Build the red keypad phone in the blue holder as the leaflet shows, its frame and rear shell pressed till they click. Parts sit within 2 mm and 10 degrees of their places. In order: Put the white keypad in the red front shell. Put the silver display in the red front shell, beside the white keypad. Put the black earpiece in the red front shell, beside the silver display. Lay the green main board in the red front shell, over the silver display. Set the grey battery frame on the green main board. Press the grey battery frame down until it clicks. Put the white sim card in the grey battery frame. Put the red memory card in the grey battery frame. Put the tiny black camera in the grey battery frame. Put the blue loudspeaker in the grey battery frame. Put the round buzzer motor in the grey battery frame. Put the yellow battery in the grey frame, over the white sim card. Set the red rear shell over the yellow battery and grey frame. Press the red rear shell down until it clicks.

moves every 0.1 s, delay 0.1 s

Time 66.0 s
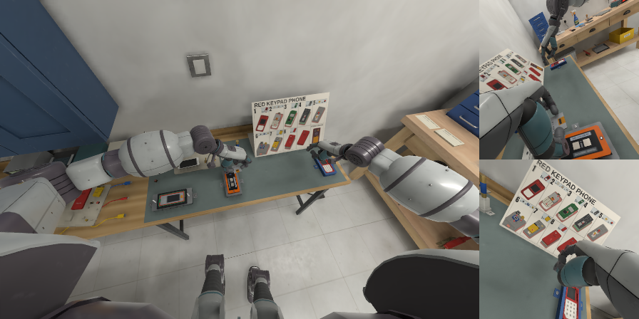C556 R597665358500600500485500599000t544596617i540636649m507550580e659592235 L495665346503600492407500463018t524469633i525416635m508446586e368600291 E502556

B511464490
B510466490
B510467490
B509469491
B509471492
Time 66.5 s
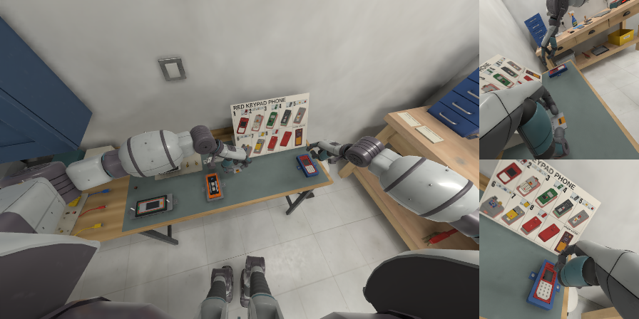C556 R596665358500600500485500599000t544596617i540636649m507550580e659592235 L495665346503600492407500463018t524469633i525416635m508446586e368600291 E502556

B508473492
B508474493
B507477493
B507479494
B506482495
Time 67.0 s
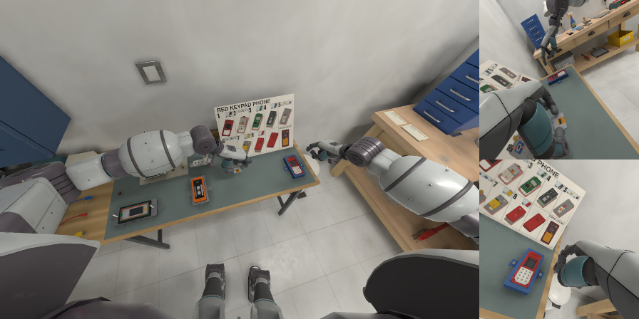C556 R596665358500600500485500599000t544596617i540636649m507550580e659592235 L495665346503600492407500463018t524469633i525416635m508446586e368600291 E502556

B505484496
B504486496
B503489496
B503491497
B502494499
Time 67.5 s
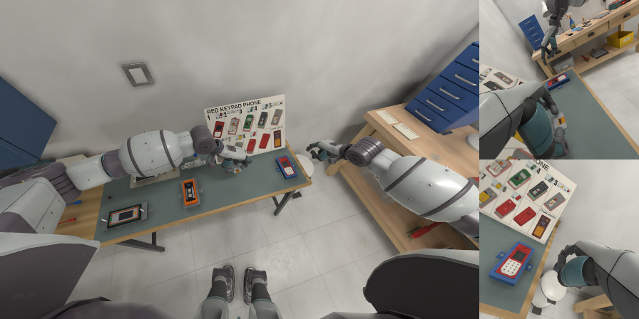C556 R596665358500600500485500599000t544596617i540636649m507550580e659592235 L495665346503600492407500463018t524469633i525416635m508446586e368600291 E502556

hold
hold
hold
hold
hold
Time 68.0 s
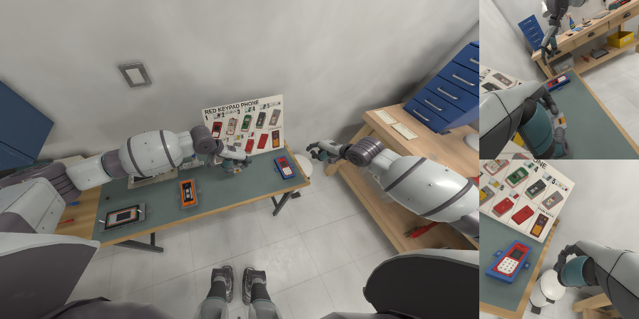C556 R597665358500600500485500599000t544596617i540636649m507550580e659592235 L495665346504600492407500463018t524469633i525416635m508446586e368600291 E502556

hold
L507501502
L514502504
L525504508
L534505511
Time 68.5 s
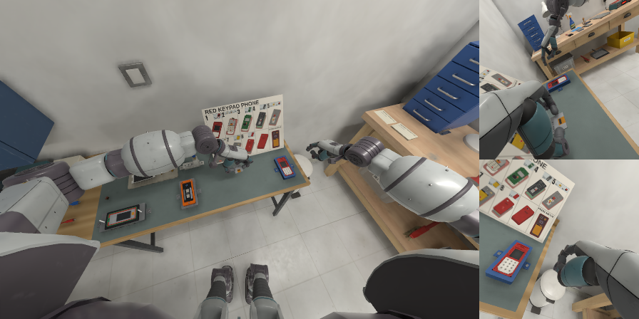C556 R597665358500600500485500599000t544596617i540636649m507550580e659592235 L498665346504600492407500463018t524469633i525416635m508446586e370601293 E502556

L543507513
L548508515500501500500
L551508515
L552507516501501500500
L551507516e548508523
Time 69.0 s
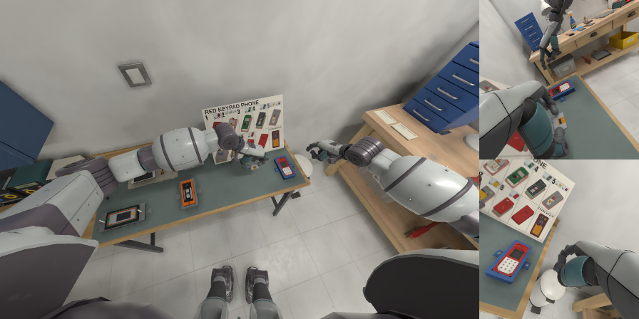C556 R596665358500600500485500599000t544596617i540636649m507550580e659592235 L519669353504600491407500464018t524469633i525416635m508446586e389609303 E502556

L551508516501501500500
L551508515
L551508515
L546508514501500500500
L540509512
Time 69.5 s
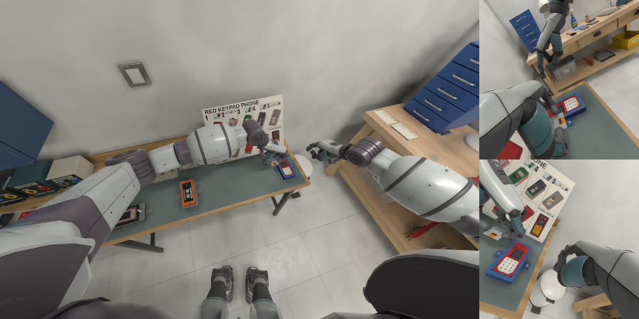C556 R596665358500600500485500599000t544596617i540636649m507550580e659592235 L545673361503600491406500465018t524469633i525416635m508446586e414613313 E502556

L529513509
L519517506
L508517503
L503513501
L499507500
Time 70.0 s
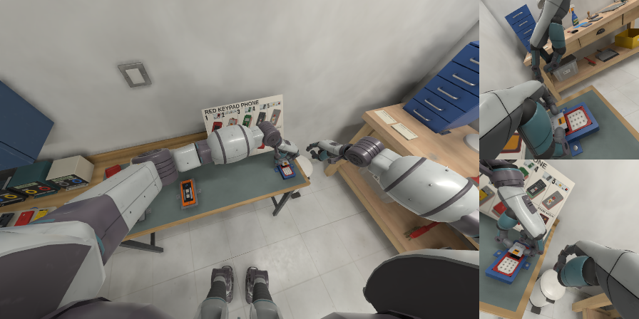C556 R596665358500600500485500599000t544596617i540636649m507550580e659592235 L559680365503600491406500465018t524469633i525416635m508446586e430615315 E502556

L500503500
hold
hold
hold
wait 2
L500503500499501500500
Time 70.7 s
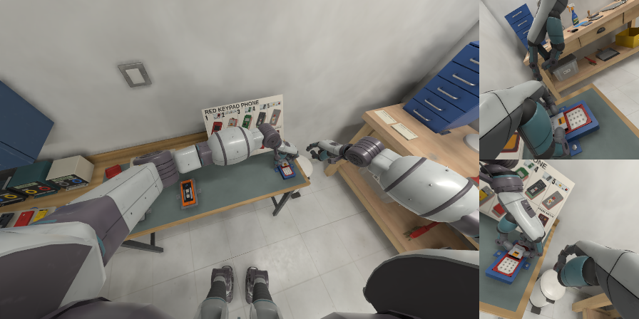C556 R596665358500600500485500599000t544596617i540636649m507550580e659592235 L559681366503600492406500465018t524469633i525416635m508446586e430616315 E502556

L500505500498501499500
L500506500
L500504500
L500502500
L500501500
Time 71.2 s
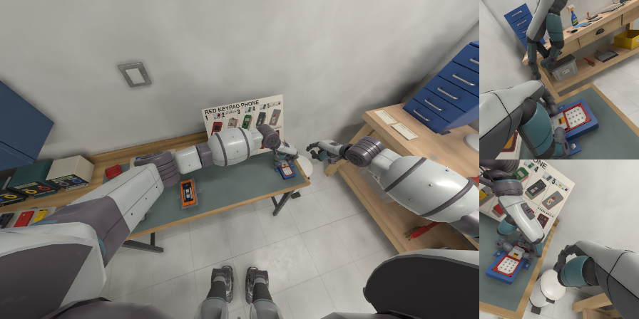C556 R596665358500600500485500599000t544596617i540636649m507550580e659592235 L559683366504599490406500466018t524469633i525416635m508446586e430617314 E502556

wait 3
Lt499499500i500502500
Lt499500500i500501500
Lt500501500i500499500
hold
Lt501502500i500498500
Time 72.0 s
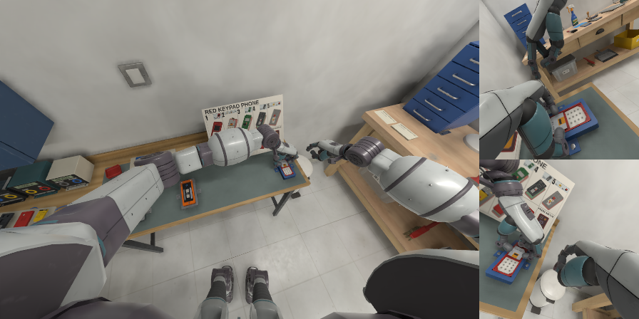C556 R596665358500600500485500599000t544596617i540636649m507550580e659592235 L559684366504599490406500466018t524469634i525416635m508446586e431617314 E502556

Lt500502500i499497500
Lt500502500
Li500498500
Li500498500
hold
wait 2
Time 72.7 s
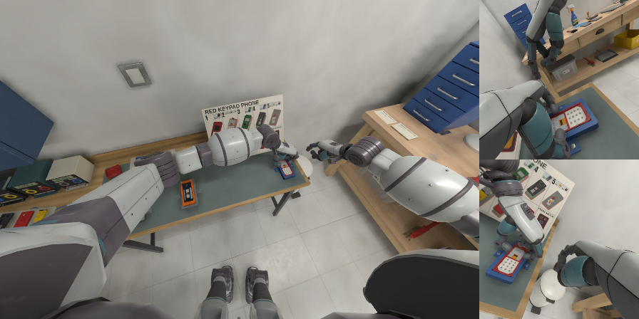C556 R596665358500600500485500599000t544596617i540636649m507550580e659592235 L559684366504599490406500466023t524472633i525412635m508446586e431617314 E502556

L500492500i500501500e498494504
L497484499
L486477496500499500500m500500503
L471479490500496500500t500501500i500498500m500500505
L456483485502488500500t500505500i499494500m500500505
L447487482503480499500t497508507i498491506m500500504
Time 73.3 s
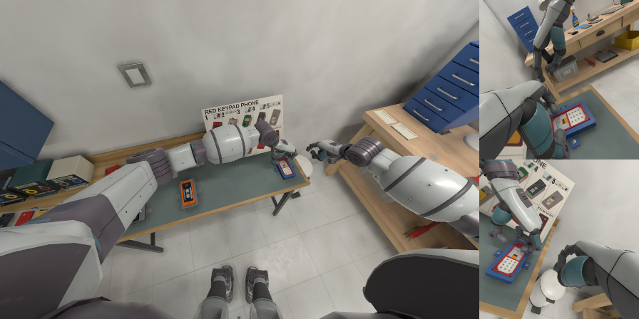C556 R596665358500600500485500599000t544596617i540636649m507550580e659592235 L553676364504599491407500464023t524472633i525412635m508446588e423614315 E502556

L443492480505472498500t497510512i497492511
L444492480506466498500t497510515i497490515
L447493480506462498500t499509513i498490513m500500501
L449492481507461498500t502506507
L448493482507461499500t502503503
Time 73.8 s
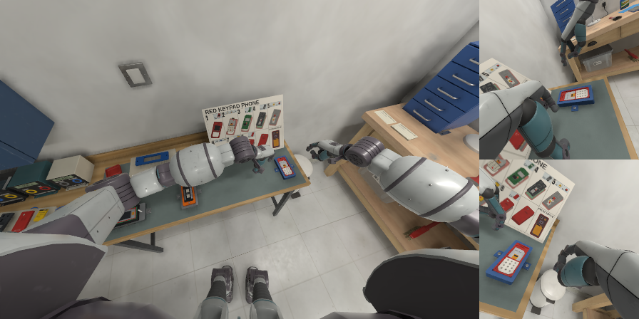C556 R597665358500600500485500599000t544596617i540636649m507550580e659592235 L527671355509600502435508424046t521487650i521396652m508446592e397625292 E502556

L447492482507462499500t502501500e485524446
L448493482506467500500t501502501e486517454
L452493484506473500500t498502500e485510462
L459495486504482501500t498501500
L467496490502489501500
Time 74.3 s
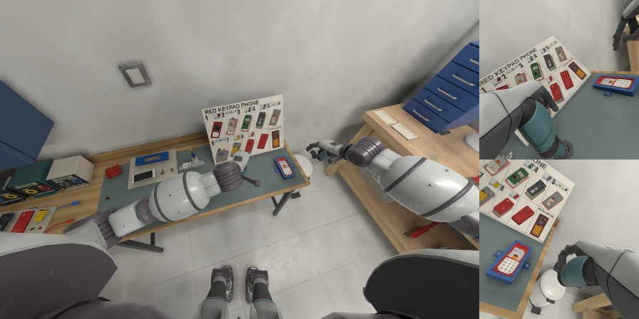C556 R596665358500600500485500599000t544596617i540636649m507550580e659592235 L501666346507598518489519402051t523491653i521393655m508446593e387635266 E502556

L477498493501495501500
L484499495500497501500
L492499498500499501500
hold
hold
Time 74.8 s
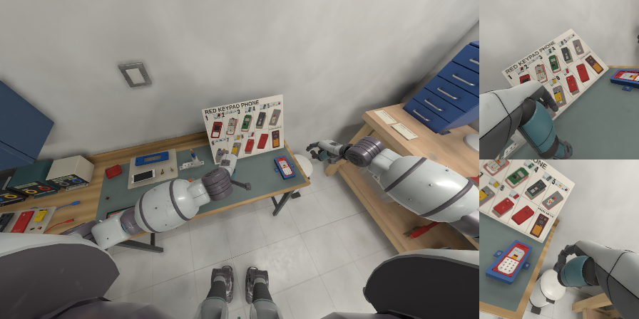C556 R597665358500600500485500599000t544596617i540636649m507550580e659592235 L489665343505598521500521402051t522491653i521393655m508446593e381633259 E502556

hold
hold
B500501500
B499502501
B498505501
B498507502
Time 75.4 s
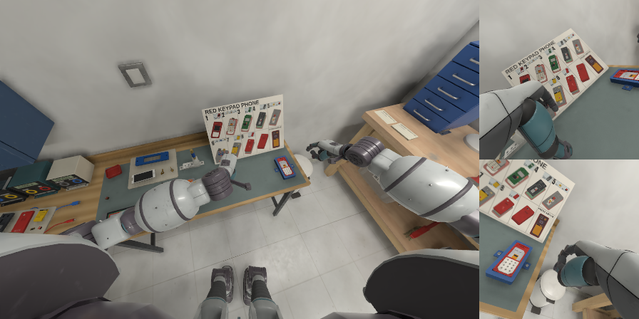C556 R596665358500600500485500599000t544596617i540636649m507550580e659592235 L489665343504598521499521402051t522491653i521393655m508446593e380633259 E502556

L499500499 B497510503
B496512504
B495515504
B495518505
B494520506
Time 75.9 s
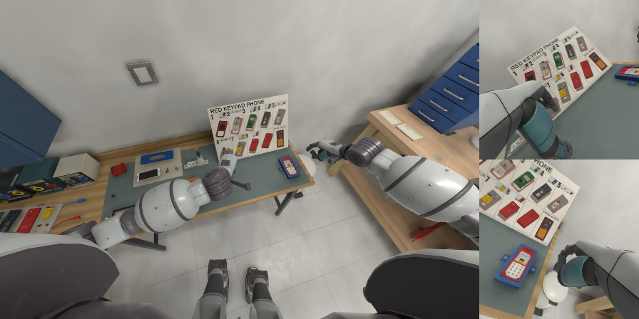C556 R596665358500600500485500599000t544596617i540636649m507550580e659592235 L489665343504598521499521402051t522491653i521393655m508446593e380633259 E502556

B493522507
B492524507
B492526508
B491528508
B491530509
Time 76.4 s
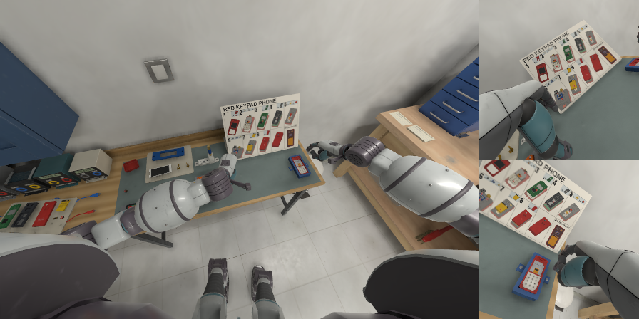C556 R596665358500600500485500599000t544596617i540636649m507550580e659592235 L489665343504598521499521402051t522491653i521393655m508446593e380633259 E502556

B490532509
B489534510
B488535510
B488536511
B488538511
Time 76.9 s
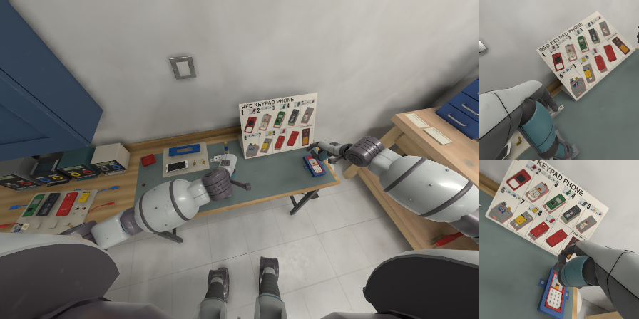C556 R596665358500600500485500599000t544596617i540636649m507550580e659592235 L489665343504598521499521402051t522491653i521393655m508446593e380633259 E502556

B488539512
B487540512
B487541513
B487542512
B487543512
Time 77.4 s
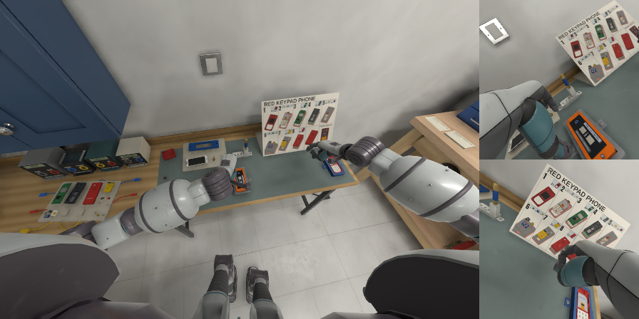C557 R596665358500600500485500599000t544596617i540636649m507550580e659592235 L489665343504598521499521402051t522491653i521393655m508446593e380633259 E502556

B486543512
B486543513
B486543513
B486543513
B486543513
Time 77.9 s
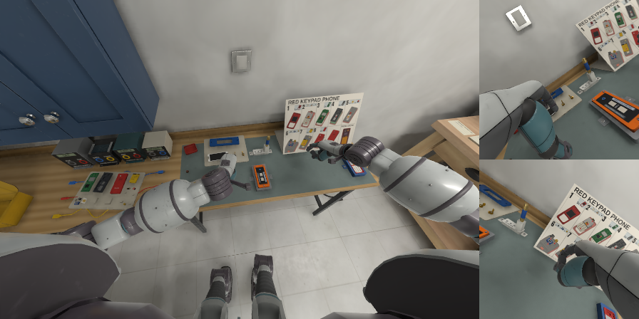C556 R596665358500600500485500599000t544596617i540636649m507550580e659592235 L489665343505598521499521402051t522491653i521393655m508446593e381633259 E502556

B486543513
B487542513
B487541512
B487541512
B487540512
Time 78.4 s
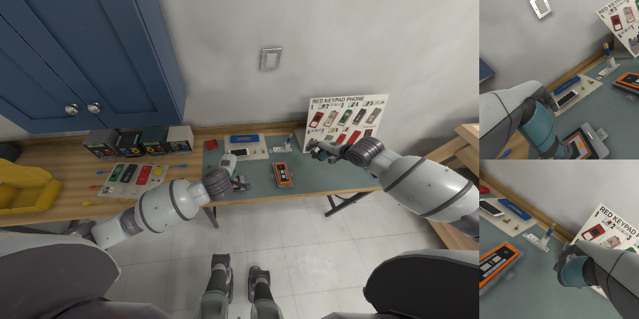C556 R597665358500600500485500599000t544596617i540636649m507550580e659592235 L489665343505598521499521402051t522491653i521393655m508446593e381633259 E502556

B487539512
B488537511
B489536510
B489535510
B489533510
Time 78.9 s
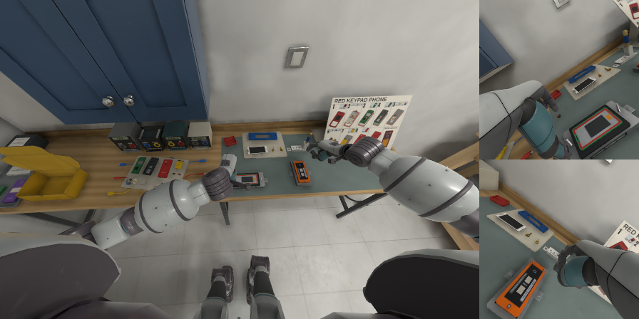C556 R597665358500600500485500599000t544596617i540636649m507550580e659592235 L489665343505598521499521402051t522491653i521393655m508446593e381633259 E502556

B490531510
B491529509
B491528508
B492526507
B493523507
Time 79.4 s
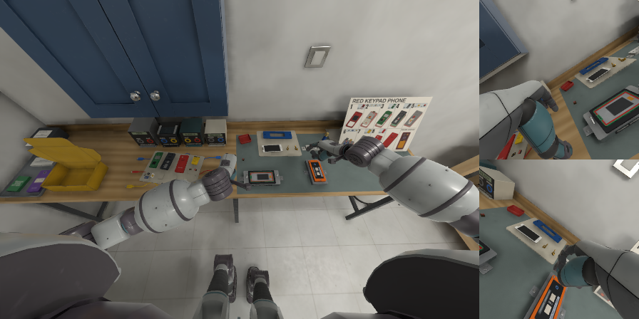C556 R597665358500600500485500599000t544596617i540636649m507550580e659592235 L489665343505598521499521402051t522491653i521393655m508446593e381633259 E502556

B494521506
B494519506
B495517505
B495514504
B496511503
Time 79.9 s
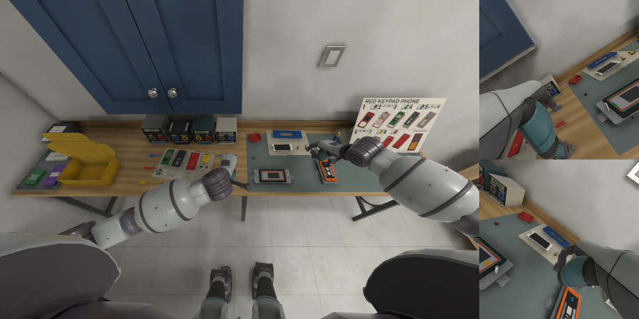C556 R597665358500600500485500599000t544596617i540636649m507550580e659592235 L489665343505598521499521402051t522491653i521393655m508446593e381633259 E502556

B497509503
B498506502
B499504501
hold
hold
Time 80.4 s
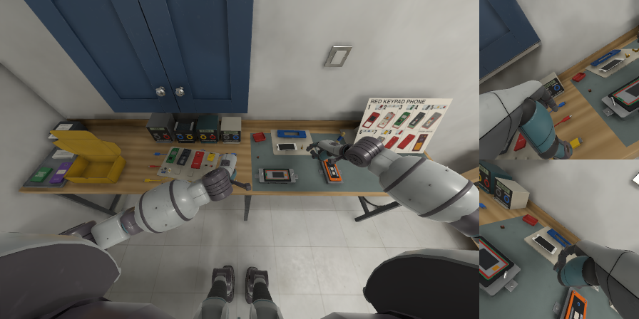C556 R597665358500600500485500599000t544596617i540636649m507550580e659592235 L489665343505598521499521402051t522491653i521393655m508446593e381633259 E502556

hold
L493500503
L484501506
L471502511
L462503515e469477495
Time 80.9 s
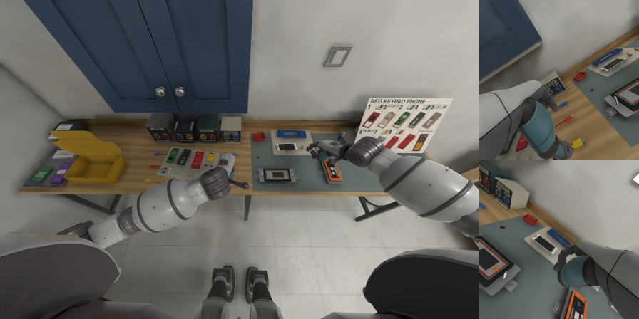C556 R596665358500600500485500599000t544596617i540636649m507550580e659592235 L486665344504598521499521402051t522491653i521393655m508446593e378632259 E502556

L452503520e462470494
L447504522e461466492
L445505522e462465490
L445504522e465465491
L445504522e468466491
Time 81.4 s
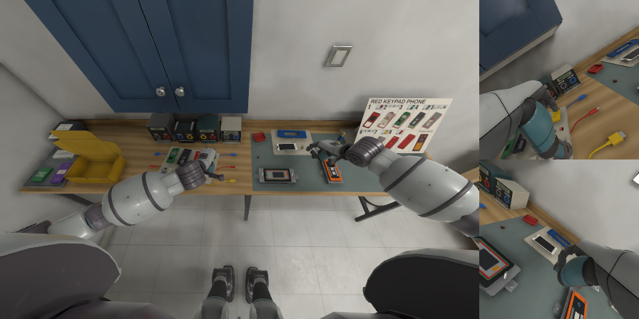C556 R596665358500600500485500599000t544596617i540636649m507550580e659592235 L463667353504598521499521402051t522491653i521393655m508446593e361617255 E502556

L445504522e471466492
L445503522e474466492
L445504522e478468493
L448504521e481472494
L453504519e485476495
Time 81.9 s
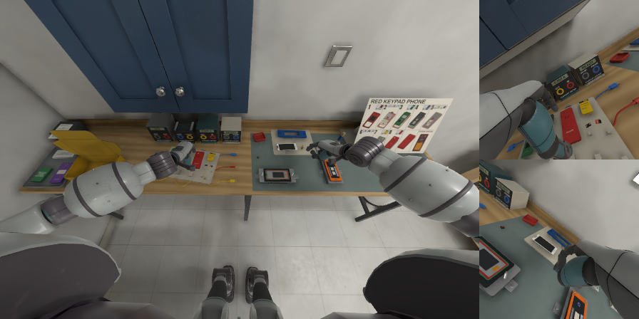C556 R596665358500600500485500599000t544596617i540636649m507550580e659592235 L435669364504598521499521402051t522491653i521393655m508446593e347600251 E502556

L461505516e489482496
L469504513e493487497
L481509507e497496498
L491510503e500501499
L498506501
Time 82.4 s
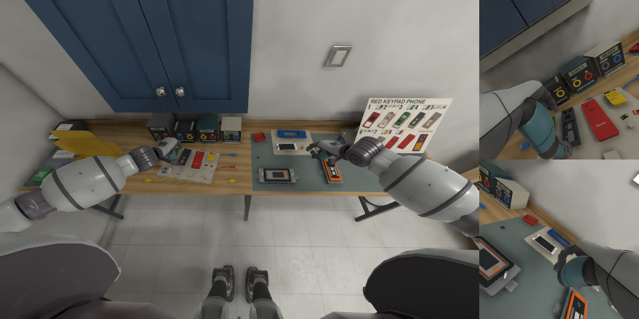C556 R596665358500600500485500599000t544596617i540636649m507550580e659592235 L417672371504598521499521402051t522491653i521393655m508446593e342592249 E502556

L499501501
hold
hold
hold
L502506500
